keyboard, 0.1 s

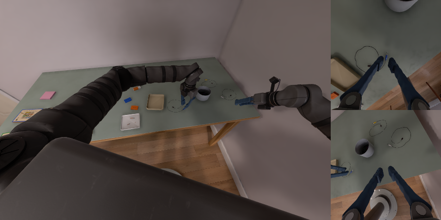R 434 500 407, -21 81 54, 97 24 1, 16. L 133 585 461, 0 100 0, 65 0 -76, 16. Camera 636, 0 82 58, 100 0 0

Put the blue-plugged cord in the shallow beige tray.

L> f6
